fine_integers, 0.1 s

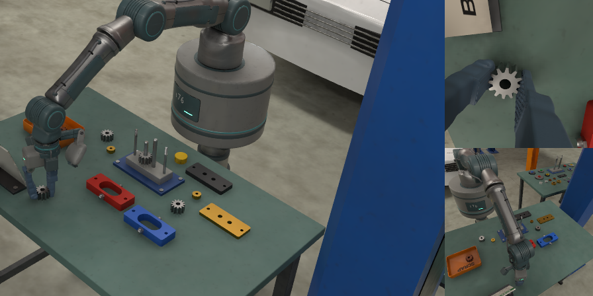R 748 171 14, 0 0 -100, -99 16 0, 31. Base. Camera 1369 1477 1170, -57 -60 -56, -77 62 12
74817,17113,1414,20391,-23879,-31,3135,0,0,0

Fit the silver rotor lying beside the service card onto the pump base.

74788,17119,2134,20402,-23892,-27,0,18,-22,-2
